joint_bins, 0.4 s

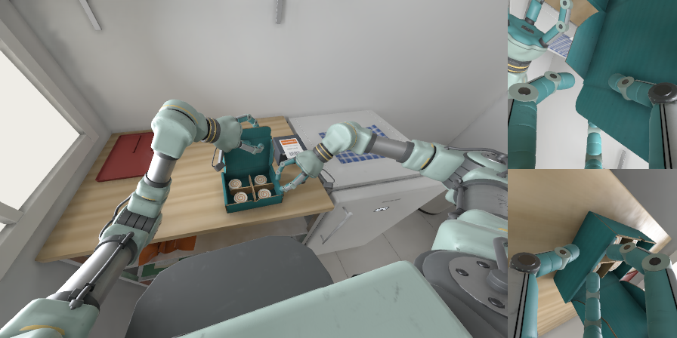R joints 62 68 -71 114 -91 69 109, 420 -218 921, 3 65 -76, 4 76 65, 37, tips 0 -26 147, 23 14 147, -23 14 147. L joints 53 2 -36 111 86 -106 -3, 505 -131 1068, 31 -77 -56, 41 64 -65, 49, tips 0 30 146, 28 -16 147, -33 -15 147. Torso joints 366. Base. Head -15 48. Camera 100 -23 1399, 64 -17 -75, -26 -97 0

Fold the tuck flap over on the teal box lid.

128 128 128 127 128 129 128 62 128 128 128 128 128 128 128 128 128 95 125 125 156 66 152 74 86 128 129 128 128 128 128 130 128 128 127 128 128 128 128 128
